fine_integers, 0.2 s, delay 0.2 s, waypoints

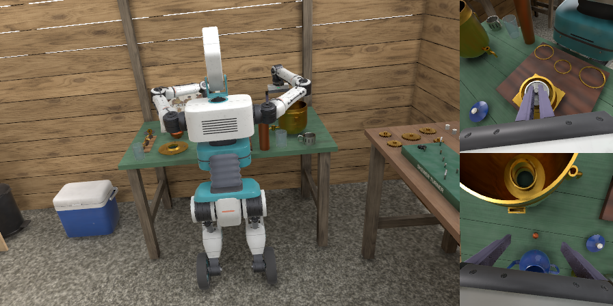R 540 -360 836, 0 0 -100, 0 100 0, 128. L 386 -6 841, -45 -44 -78, -70 71 0, 11. Base. Camera -1606 -91 1619, 89 3 -45, -1 -100 -10
54016,-36043,83590,-6,-31415,0,12800,38567,-637,84143,9388,-23055,3369,1102,0,0,0

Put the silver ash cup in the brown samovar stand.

54008,-36044,83593,-7,-31413,4,12800,38559,-641,83142,9451,-22834,3452,809,-12,0,2
